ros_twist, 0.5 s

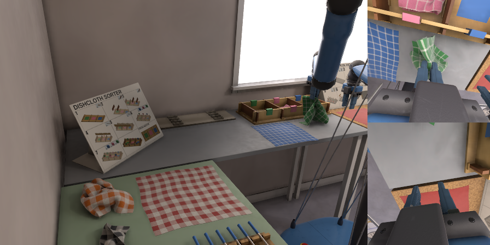R 383 -298 96, 0 1 -100, 100 0 0, 40. L 443 -92 152, 0 0 -100, 0 -100 0, 10. Base. Camera -765 1124 629, 87 -32 -38, -34 -94 0

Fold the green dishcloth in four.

right_twist: {linear: {x: 0.000, y: 0.000, z: 0.000}, angular: {x: 0.00, y: 0.00, z: 0.00}}
right_gripper: {position: 0.040}
left_twist: {linear: {x: -0.025, y: -0.025, z: -0.019}, angular: {x: 0.00, y: 0.00, z: 0.00}}
left_gripper: {position: 0.000}
cmd_vel: {linear: {x: 0.000, y: 0.000}, angular: {z: 0.000}}
